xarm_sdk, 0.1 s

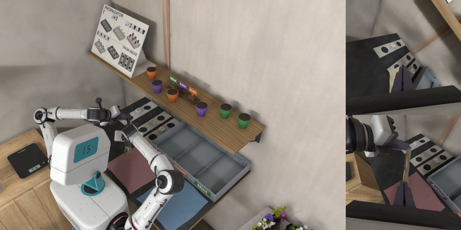R 363 124 1065, 27 53 -80, 72 -66 -19, 2. L 485 269 1062, 77 7 -63, 57 -51 64, 2. Base. Camera -229 -747 2153, 55 51 -66, 68 -74 -1
right.set_servo_cartesian([363.3, 123.8, 1065.5, -166.5, -34.5, 39.8])
right.set_gripper_position(13)
left.set_servo_cartesian([484.8, 269.1, 1062.2, 134.3, -25.6, 72.1])
left.set_gripper_position(14)
base.move(0.0, 0.0, 0.0)

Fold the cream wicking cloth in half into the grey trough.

right.set_servo_cartesian([360.9, 99.4, 1068.5, -165.3, -34.4, 32.6])
right.set_gripper_position(14)
left.set_servo_cartesian([496.8, 230.5, 1063.6, 129.5, -23.3, 67.2])
left.set_gripper_position(6)
